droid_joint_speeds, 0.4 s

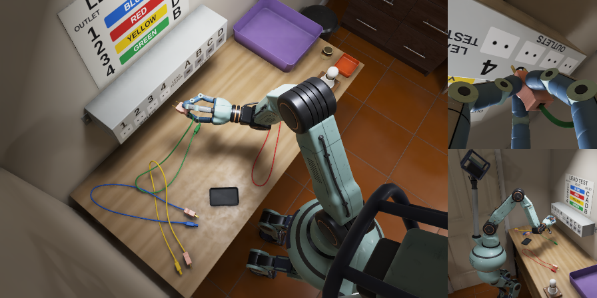R joints 40 31 124 -50 -84 -73, 524 -212 1041, 98 19 1, -19 98 -1, 9, tips 0 -9 144, 13 5 146, -13 5 146. Torso joints 242. Base. Camera 267 280 1978, 9 -38 -92, -94 -33 4

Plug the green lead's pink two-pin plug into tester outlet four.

[-0.01, 0.01, -0.05, 0.01, 0.03, 0.02, 0.86, 0.000, 0.000, 0.000, 0.000, 0.000, 0.000, 0.000, 0.000, 0.000, 0.000, 0.000, 0.000, 0.000]
